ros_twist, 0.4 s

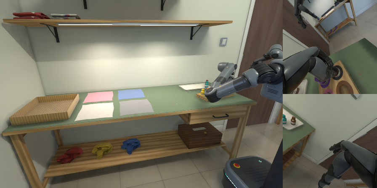R 520 -249 205, 0 0 -100, 100 0 0, 96, tips 17 -13 122, 29 106 123, 6 107 125, -18 107 121. L 452 73 80, -1 -1 -100, -25 97 -1, 14, tips 17 -30 123, 25 -59 124, 6 -62 124, -14 -42 57. Base. Camera -601 1061 489, 92 -16 -36, -17 -98 -2

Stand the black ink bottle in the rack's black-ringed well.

right_twist: {linear: {x: 0.000, y: 0.000, z: 0.000}, angular: {x: 0.00, y: 0.00, z: 0.00}}
right_gripper: {position: 0.096}
right_thumb: {thumb_x: 0.000, thumb_y: 0.000, thumb_z: 0.000}
right_index: {index_x: 0.000, index_y: 0.000, index_z: 0.000}
right_middle: {middle_x: 0.000, middle_y: 0.000, middle_z: 0.000}
right_ring: {ring_x: 0.000, ring_y: 0.000, ring_z: 0.000}
left_twist: {linear: {x: 0.000, y: 0.000, z: 0.000}, angular: {x: 0.00, y: 0.00, z: 0.00}}
left_gripper: {position: 0.019}
left_thumb: {thumb_x: -0.002, thumb_y: 0.023, thumb_z: 0.005}
left_index: {index_x: 0.000, index_y: -0.016, index_z: 0.002}
left_middle: {middle_x: 0.000, middle_y: -0.015, middle_z: 0.004}
left_ring: {ring_x: 0.000, ring_y: 0.000, ring_z: 0.000}
cmd_vel: {linear: {x: 0.000, y: 0.000}, angular: {z: 0.000}}
